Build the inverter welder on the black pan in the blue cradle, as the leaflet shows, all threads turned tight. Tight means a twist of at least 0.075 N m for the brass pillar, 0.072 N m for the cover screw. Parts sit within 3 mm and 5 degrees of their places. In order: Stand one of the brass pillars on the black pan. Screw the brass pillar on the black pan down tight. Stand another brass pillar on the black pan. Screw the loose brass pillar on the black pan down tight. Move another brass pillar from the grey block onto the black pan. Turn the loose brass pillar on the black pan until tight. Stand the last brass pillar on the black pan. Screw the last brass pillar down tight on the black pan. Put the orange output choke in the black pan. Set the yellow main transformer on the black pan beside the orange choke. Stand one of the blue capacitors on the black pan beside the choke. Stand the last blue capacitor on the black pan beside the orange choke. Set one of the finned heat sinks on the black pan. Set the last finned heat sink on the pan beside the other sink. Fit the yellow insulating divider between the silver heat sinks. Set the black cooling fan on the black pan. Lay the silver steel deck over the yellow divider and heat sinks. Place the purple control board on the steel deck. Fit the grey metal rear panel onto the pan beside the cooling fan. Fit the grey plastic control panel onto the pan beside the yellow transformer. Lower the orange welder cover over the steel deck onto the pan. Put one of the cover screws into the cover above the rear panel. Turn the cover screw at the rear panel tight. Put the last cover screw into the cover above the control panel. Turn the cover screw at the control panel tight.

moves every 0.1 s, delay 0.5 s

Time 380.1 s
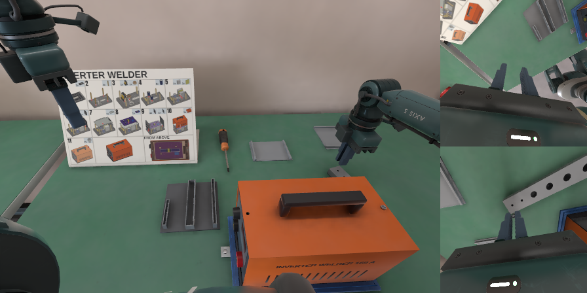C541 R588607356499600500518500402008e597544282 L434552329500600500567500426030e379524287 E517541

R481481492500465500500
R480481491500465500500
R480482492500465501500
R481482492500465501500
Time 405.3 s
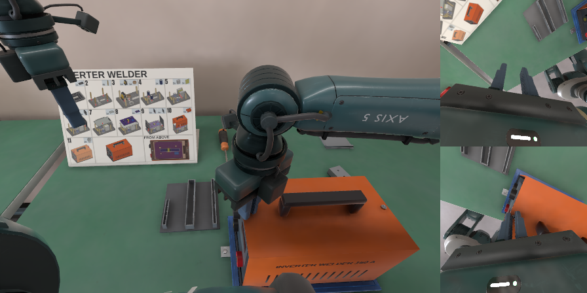C541 R512582299499600499591501542008e586526286 L434552329500600500567500426030e379524287 E517541

R499500499500557500500
R499499500500556500500
R500499500499552500510
R500499500499533500508
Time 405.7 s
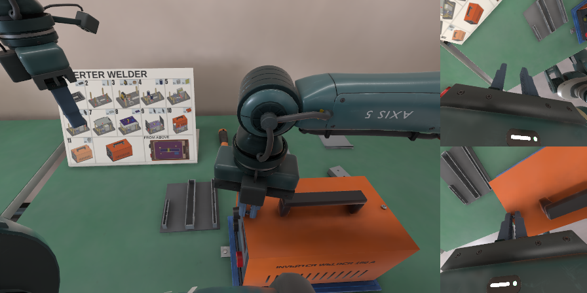C541 R512583299499600499592500460008e586522285 L434552329500600500567500426030e379524287 E517541

R499499500500512500500
R500500500
hold
hold
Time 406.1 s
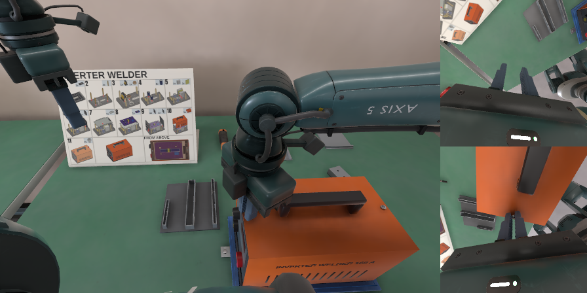C541 R512583299499600499532499405008e585518285 L434552329500600500567500426030e379524287 E517541

hold
R500500500500476500500
R500500500500452500500
R500500501500444501500
R500500500500444501500
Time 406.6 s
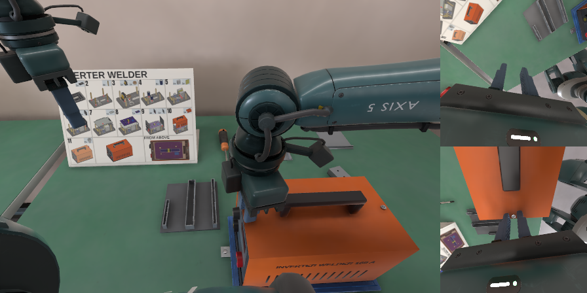C541 R512583299499600499522499402016e585517284 L434552329500600500567500426030e379524287 E517541

R500500500500444500500
R500500500501444500500
R500501500500444501500
R500500500500443501500
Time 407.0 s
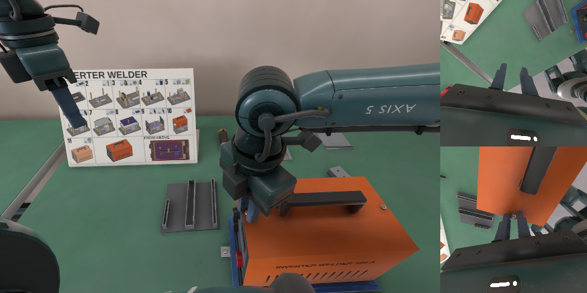C541 R512583299499600499571500429016e586521285 L434552329500600500567500426030e379524287 E517541

R500500500501443500500
R500500500501443500500
R500500500500443501500
R501500500500444501500
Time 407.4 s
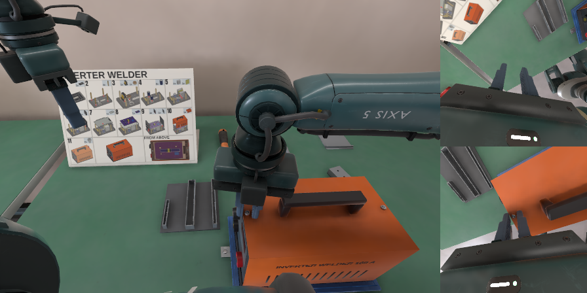C541 R512583299499600499600501506016e586525286 L435552329500600500567500426030e379524287 E517541

R500500500500444500500
R500501500500443500500
R500500500500443500500
R500500500500443501500
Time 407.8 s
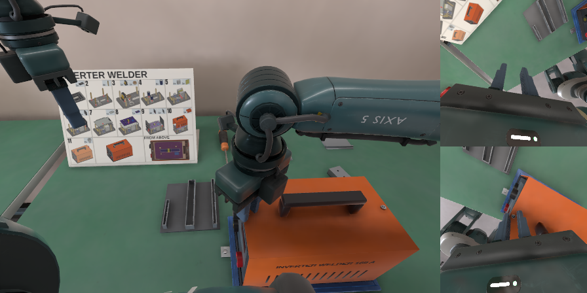C541 R512583299499600499560501580016e586529287 L435552329500600500567500426030e379524287 E517541

R500500500500444501500
R500500500500444500500e501501500
R500500500501443500500
R500500500500443501500
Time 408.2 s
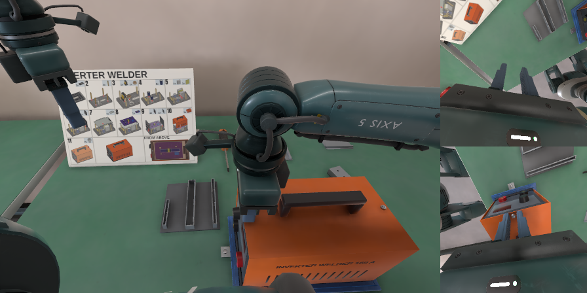C541 R512583299500600499490501600016e586531287 L435552329500600500567500426030e379524287 E517541

R500500500500444501500
R500500500500444500500
R500500500500443500500
R500500500500443500500
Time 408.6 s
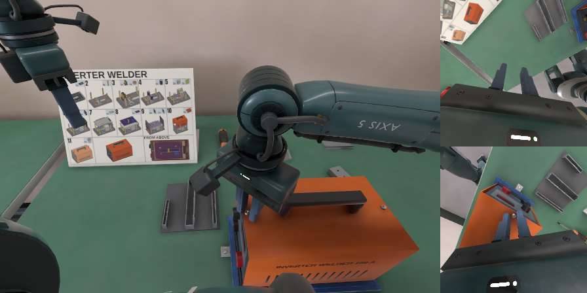C541 R512582299500600499413500549016e586533287 L434552329500600500567500426030e379524287 E517541

R500500500501444501500
R500500500500447501484
R500500500500467500500
R500500500500489500500
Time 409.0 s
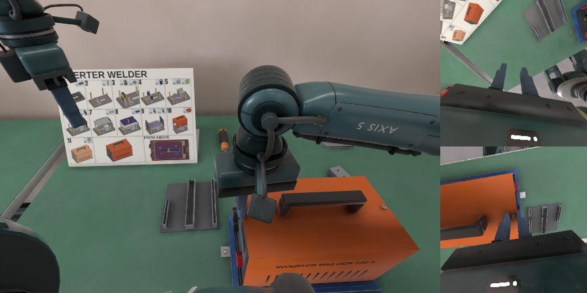C541 R512582299499600498406499467016e586536288 L434552329500600500567500426030e379524287 E517541

hold
R500500500500504500500
R500500500500524499500
R500500500500545499500
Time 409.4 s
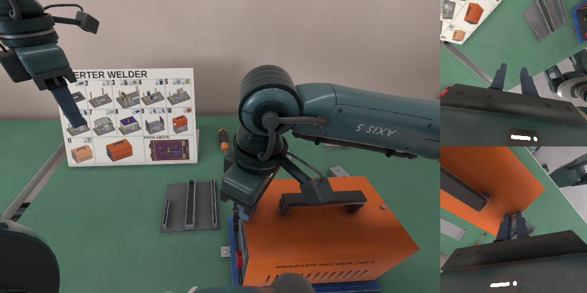C541 R512582299499600499450498413008e586538288 L434552329500600500567500426030e379524287 E517541

R500500500500554500500
R500500500500556500500
R500500500500556499500
R500500500500556499500
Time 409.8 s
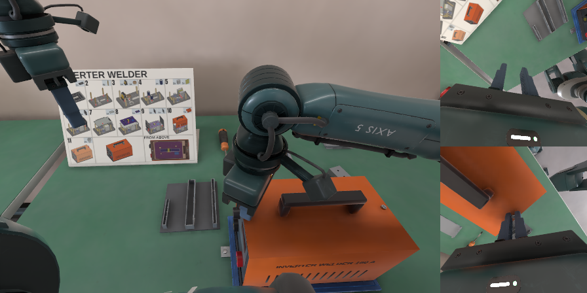C541 R512582299499600499438499421007e586537288 L434552329500600500567500426030e379524287 E517541

R500500500500557500500
R500500500500556500500e501492499
R500500500500557500500
R500500500500556499500
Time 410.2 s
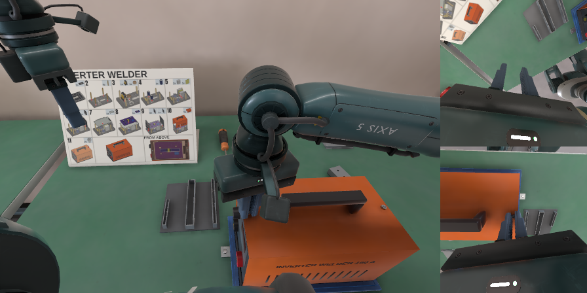C541 R512582299499600499400499492007e586536288 L434552329500600500567500426030e379524287 E517541

R501500500499556499500
R500500500499556500500
R500500500500557500500
R500500500500557499500
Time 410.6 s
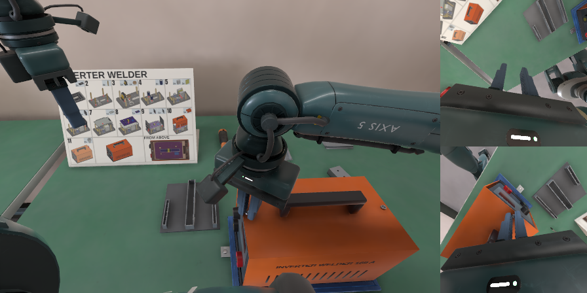C541 R512583299499600499429500570007e586533287 L435552329500600500567500426030e379524287 E517541

R500500500500557499500
R500500500500556500500
R500500500500556500500e501490498
R500500500499556500500
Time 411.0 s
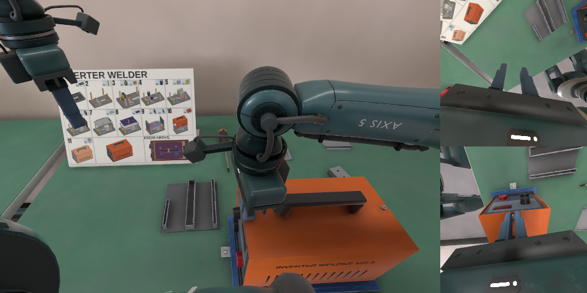C541 R512583299499600499506501600007e586531287 L434552329500600500567500426030e379524287 E517541

R500500500499556499500
R500500500500557499500
R500500500500557499500
R500500500500556500500
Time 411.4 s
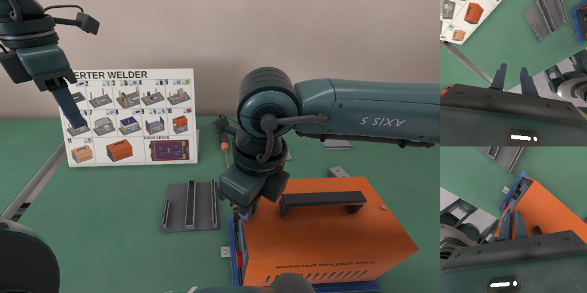C541 R512583299499600499579501561007e586528286 L434552329500600500567500426030e379524287 E517541

R500500500500556500500
R500500500500557500500
R500500500500557499500
R500500500500552499500e497486497
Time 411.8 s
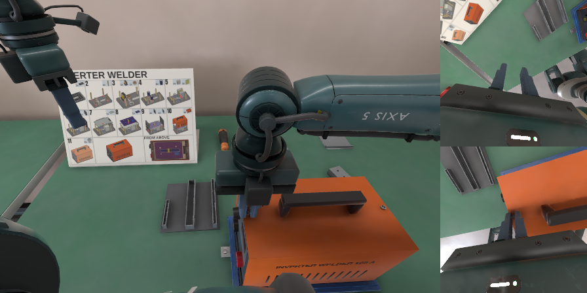C541 R512583299500600499598500480007e586524286 L434552329500600500567500426030e379524287 E517541

R500500500500533500500
hold
hold
hold
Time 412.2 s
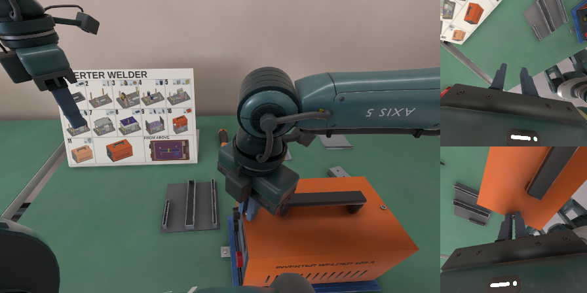C541 R512583299499600499558500419007e586521285 L434552329500600500567500426030e379524287 E517541

R500500500500500500510
R500500500500500500509
hold
hold
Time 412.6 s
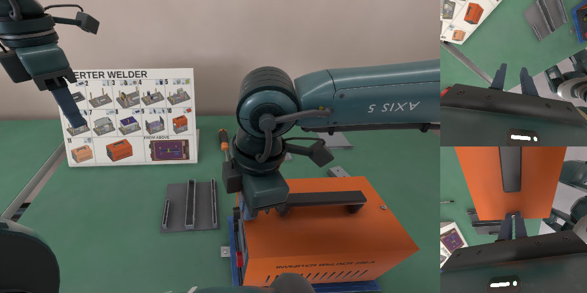C541 R512583299499600499522499403007e585517284 L434552329500600500567500426030e379524287 E517541

R500500500500489500500
R500500500500469500500
R500500500500456500500
R500500500500452501500
R500500500500451501500
